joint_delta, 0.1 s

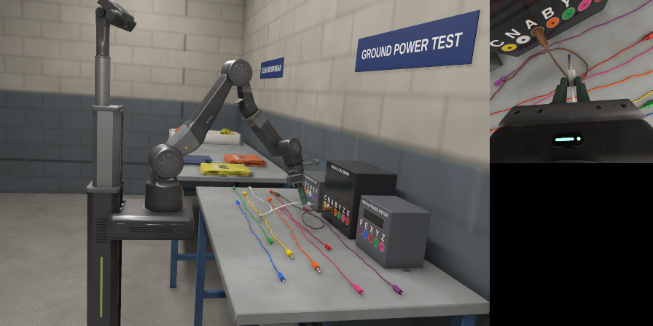R joints -11 43 94 -23 27 50, 622 9 947, 32 -12 -94, -35 -94 0, 17. Torso joints 512. Base. Camera 84 -1546 1370, 18 97 -17, 98 -17 7

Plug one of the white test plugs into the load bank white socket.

R486516463555502374483
